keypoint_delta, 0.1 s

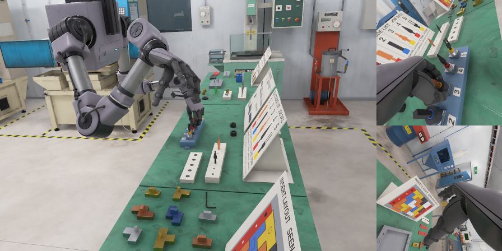R -46 223 728, -9 82 -57, 89 -19 -41, 96, tips 15 -12 123, 26 105 124, 5 106 125, -16 106 122, -40 102 103. L -4 600 1511, -1 100 1, -51 -1 86, 29, tips 16 -27 124, 23 -71 126, 5 -70 125, -11 -40 63, -27 -37 57. Base. Camera 666, -2 38 93, 100 6 0

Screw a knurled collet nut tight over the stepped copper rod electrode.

R500500500500499499500499499 L499500500481500485521500512t500503500i500498500m500497500r500500500l500500500 B500500500
